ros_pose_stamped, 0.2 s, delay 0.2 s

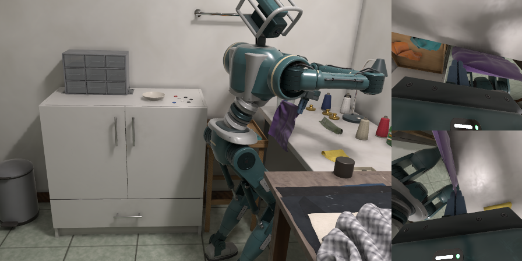R 257 -45 915, -23 7 -97, 93 -29 -24, 2. L 321 165 914, -24 6 -97, -30 -95 1, 2. Base. Camera -842 -1400 1416, 36 87 -35, 93 -37 4
right_pose: {position: {x: 0.2567, y: -0.0446, z: 0.9147}, orientation: {x: -0.800, y: -0.588, z: 0.073, w: 0.097}}
right_gripper: {position: 0.0017}
left_pose: {position: {x: 0.3209, y: 0.1653, z: 0.9144}, orientation: {x: -0.981, y: 0.149, z: 0.125, w: 0.013}}
left_gripper: {position: 0.0016}
base: {forward: 0.0000, left: 0.0000, turn_left: 0.000}

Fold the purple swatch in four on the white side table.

right_pose: {position: {x: 0.2974, y: -0.0583, z: 0.8796}, orientation: {x: -0.798, y: -0.585, z: 0.088, w: 0.112}}
right_gripper: {position: 0.0000}
left_pose: {position: {x: 0.3619, y: 0.1539, z: 0.8789}, orientation: {x: -0.978, y: 0.151, z: 0.140, w: 0.016}}
left_gripper: {position: 0.0007}
base: {forward: -0.0001, left: 0.0000, turn_left: 0.000}
